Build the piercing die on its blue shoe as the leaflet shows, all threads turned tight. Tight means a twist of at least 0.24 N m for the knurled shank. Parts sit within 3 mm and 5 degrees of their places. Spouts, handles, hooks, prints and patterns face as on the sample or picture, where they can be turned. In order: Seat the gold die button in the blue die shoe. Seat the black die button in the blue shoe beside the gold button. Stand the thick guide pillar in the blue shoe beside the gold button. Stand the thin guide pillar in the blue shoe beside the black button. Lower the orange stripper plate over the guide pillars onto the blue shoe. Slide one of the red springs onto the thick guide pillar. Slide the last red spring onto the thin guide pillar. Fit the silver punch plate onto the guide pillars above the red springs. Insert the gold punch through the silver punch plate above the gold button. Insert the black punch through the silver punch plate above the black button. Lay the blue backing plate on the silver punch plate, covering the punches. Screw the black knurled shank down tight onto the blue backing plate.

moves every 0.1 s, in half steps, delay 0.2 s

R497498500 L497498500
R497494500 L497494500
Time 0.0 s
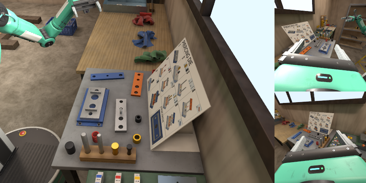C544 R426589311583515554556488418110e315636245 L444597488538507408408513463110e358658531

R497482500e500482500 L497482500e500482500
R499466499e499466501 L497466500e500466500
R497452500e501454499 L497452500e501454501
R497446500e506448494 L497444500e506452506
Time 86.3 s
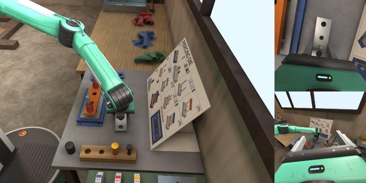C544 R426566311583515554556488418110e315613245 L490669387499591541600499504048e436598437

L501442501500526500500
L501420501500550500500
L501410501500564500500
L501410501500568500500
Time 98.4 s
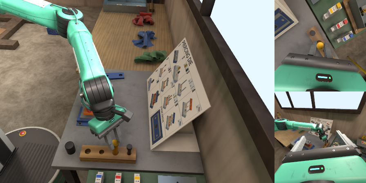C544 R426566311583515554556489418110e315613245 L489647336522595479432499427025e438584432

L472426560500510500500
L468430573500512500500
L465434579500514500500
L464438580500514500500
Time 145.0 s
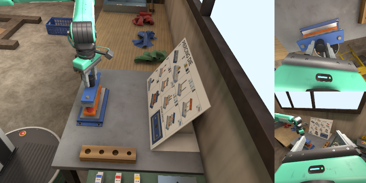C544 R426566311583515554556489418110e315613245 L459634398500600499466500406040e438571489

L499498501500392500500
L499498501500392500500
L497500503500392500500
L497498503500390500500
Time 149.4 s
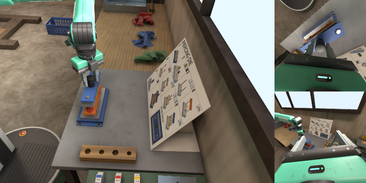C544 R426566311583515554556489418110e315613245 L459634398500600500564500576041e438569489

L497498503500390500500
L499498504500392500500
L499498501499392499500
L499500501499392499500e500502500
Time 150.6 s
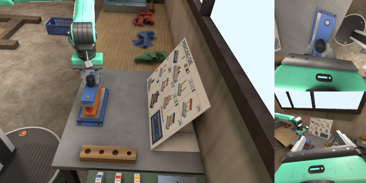C544 R426566311583515554556489418110e315613245 L459634398500600500402500481041e438570489

L499500501500392500500
L499500501500392500500
L499500501500392500500e501498496
L497498503500392500500
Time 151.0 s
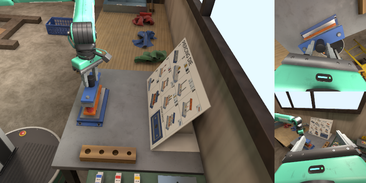C544 R426566311583515554556489418110e315613245 L459634398500600500448500415041e438571489

L497498503500392500500
L497498503500392500500
L497498503500392500500
L497498503500392500500
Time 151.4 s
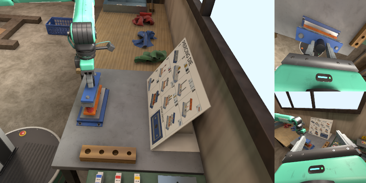C544 R426566311583515554556489418110e315613245 L459634398500600500526500404041e438571489

L499498501500390500500
L499498501500390500500
L499498501500406500486e500502500
L499500501500484500500
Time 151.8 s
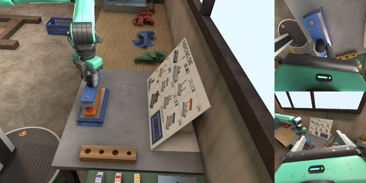C544 R426566311583515554556489418110e315613245 L459634398500600500584500445041e438573489

L499500501500564500500
L497500503499602499500
L500500503499608499492e500494500
L500500503500608500500
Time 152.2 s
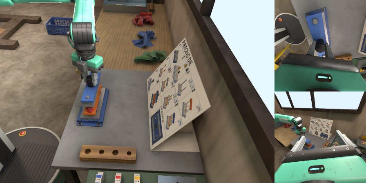C544 R426566311583515554556489418110e315613245 L459634398500600500586500450032e438573489

L500500503499608499500
L500500503499608499500
L500500503499610499500
L500500503499610499500
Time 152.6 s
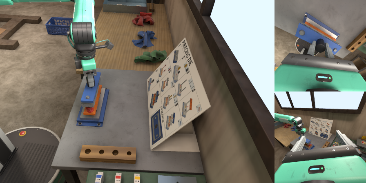C544 R426566311583515554556489418110e315613246 L459634398500600500532500405032e438572489

L499500501499608499500e501494496
L499500501499608499500
L500500500499608499500
L500500500499608499500
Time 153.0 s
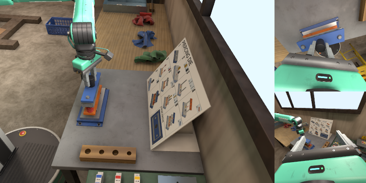C544 R426566311583515554556489418110e315613245 L459634398500600500443500418032e438571489

L500500500499608499500
L500500500499608499500
L500500500499608499500e500494503
L500500500499610499500
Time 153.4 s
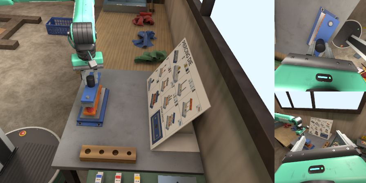C544 R426566311583515554556489418110e315613245 L459634398500600500401500485032e438571489

L499500501499608499500
L499500501499608499500
L499500501499608499500
L499500501500610500500
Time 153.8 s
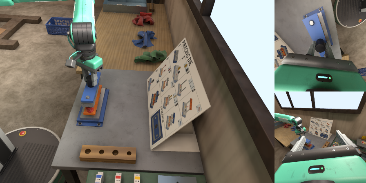C544 R426566311583515554556489418110e315613245 L459634398500600500421500562032e438570489

L499500501500610500500e500498500
L499500501500608500500
L499500501500608500500
L499500501500608500500
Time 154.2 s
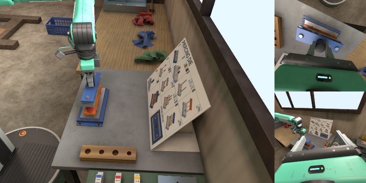C544 R426566311583515554556489418110e315613245 L459634398500600500492500600032e438570489

L499500501500608500500e501494499
L499500501500608500500
L499500501500602500500
L500500503500564500500
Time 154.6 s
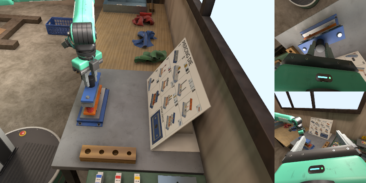C544 R426566311583515554556489418110e315613245 L459635398500600500567500574032e438569489

L500500503500522500500
hold
hold
L500500503500454500510
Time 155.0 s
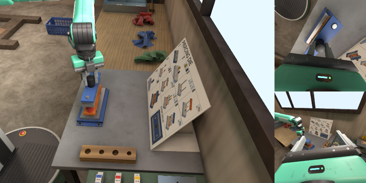C544 R426566311583515554556489418110e315613245 L459635398500600500590500543032e438569489

L500500503500408500508
L499498501500392500500
L497496503500392500500
L497498503500392500500e501496499
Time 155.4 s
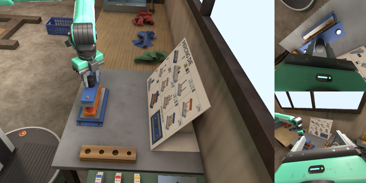C544 R426566311583515554556489418110e315613245 L459635398500600500563500577040e438569489

L497498503500392500500
L499498501499392499500
L499498501499392499500
L497498503499392501500
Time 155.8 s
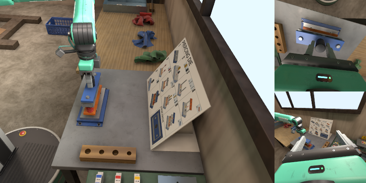C544 R426566311583515554556489418110e315613245 L459635398500600500487500599040e438569489

L497498503499392501500
L497500503500392500500
L497498503500392500500
L497498500500392500500e501500496
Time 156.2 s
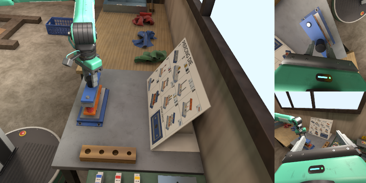C544 R426566311583515554556489418110e315613245 L459635398500600500419500558040e438570489

L499498501500392500500
L499498501499392499500
L497498503499392499500
L497498503500392500500
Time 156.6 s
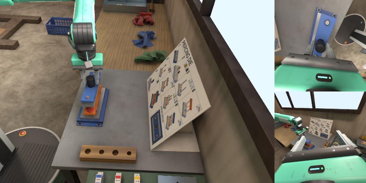C544 R426566311583515554556489418110e315613245 L459635398500600500402500481040e438570489

L497500503500390500500e501498496
L499500501500390500500
L499498501500392500500
L499498501499392501500
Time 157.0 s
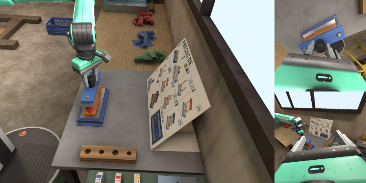C544 R426566311583515554556489418110e315613245 L459635398500600500448500415040e438571489

L497498503500392500500
L497498503500392500500
L497498503500392500500
L497500503500392500500
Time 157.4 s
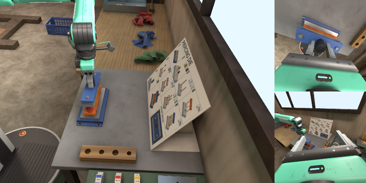C544 R426566311583515554556489418110e315613245 L459635398500600500526500404040e438572489

L499498501500392500500e500502500
L499498501500392500500
L499498501500406500487
L497500503500482500500
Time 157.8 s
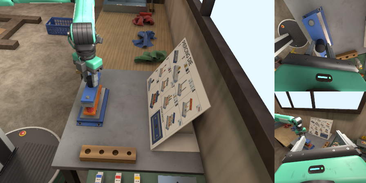C544 R426566311583515554556489418110e315613245 L459635398500600500588500453040e437573489

L497498503500564500500
L497498503500602500500e501492496
L499498501500608500500
L500498503500608500493
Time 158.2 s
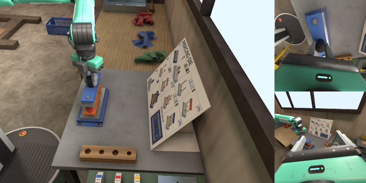C544 R426566311583515554556489418110e315613245 L459635398500600500586500449032e437573489

L500498503500610500500
L500498503500610500500
L500498503499608499500e501492496
L500498503499608499500
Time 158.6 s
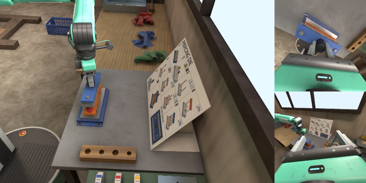C544 R426566311583515554556489418110e315613245 L459635398500600500521500402032e438572489

L499498501499608499500
L500498500499608499500
L500498500499608499500
L500498500499608499500
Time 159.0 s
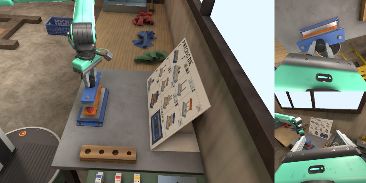C544 R426566311583515554556489418110e315613245 L459635398500600500443500418032e438571489

L500498500499610499500
L500498500499610499500e501492496
L500498500499608499500
L500498500499608499500
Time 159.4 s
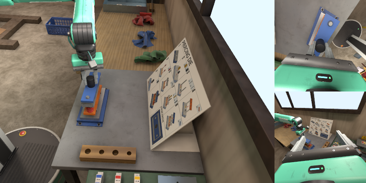C544 R426566311583515554556489418110e315613245 L459635398500600500401500486032e438571489

L500498500499608499500
L500498500499610499500
L499498504500468500500
hold
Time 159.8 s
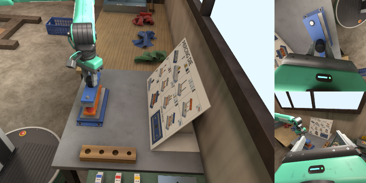C544 R426566311583515554556489418110e315613245 L459635398500600500415500553032e438570489

hold
hold
hold
L499498504500500500490
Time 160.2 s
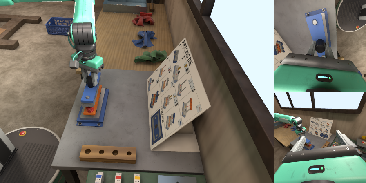C544 R426566311583515554556489418110e315613245 L459635398500600500409500541032e438571489

hold
L499498504500504500500
L499498504500516500500
L499498504500526500500
L499498504500530500500
L499498504500528500500
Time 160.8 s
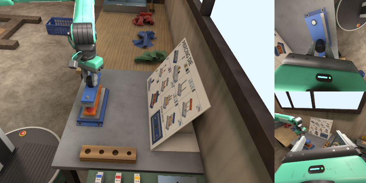C544 R426566311583515554556489418110e315613245 L459635398500600500412500547032e438571489

hold
hold
L497498503500500500500
hold
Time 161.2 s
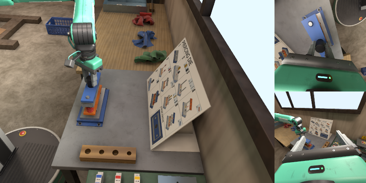C544 R426566311583515554556489418110e315613245 L459635398500600500418500558032e438571489

hold
hold
L497498503500500500524
hold
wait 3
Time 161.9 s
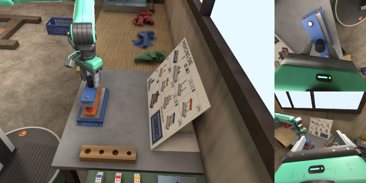C544 R426566311583515554556489418110e315613245 L459635398500600500419500558056e438571489

L500490503500502500500
L500478503500504500500
L499460501500504500500
L497442503
L494422508
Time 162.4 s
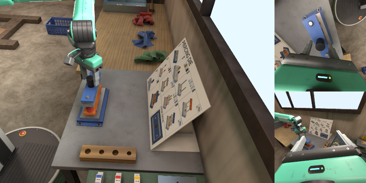C544 R426566311583515554556489418110e315613245 L459632398500600500420500559056e438570489

L493408515
L488408528
L485416542
L485436542
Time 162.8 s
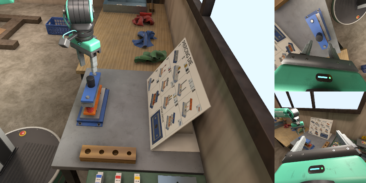C544 R426566311583515554556489418110e315613245 L458617399500600500420500560056e437562491

L488460531
L494480517
hold
L497498503
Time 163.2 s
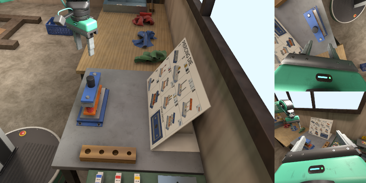C544 R426566311583515554556488418110e315613245 L456603407500600500420500560056e434556497

hold
hold
hold
hold
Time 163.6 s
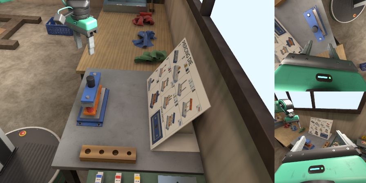C544 R426566311583515554556489418110e315613245 L456602408500600500420500560056e433555498

hold
hold
hold
hold
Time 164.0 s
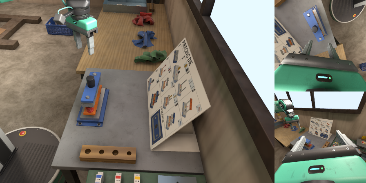C544 R426566311583515554556489418110e315613245 L456602408500600500420500560056e433555498

hold
hold
hold
hold
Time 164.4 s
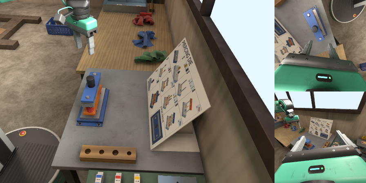C544 R426566311583515554556489418110e315613245 L456602408500600500420500560056e433555498

done
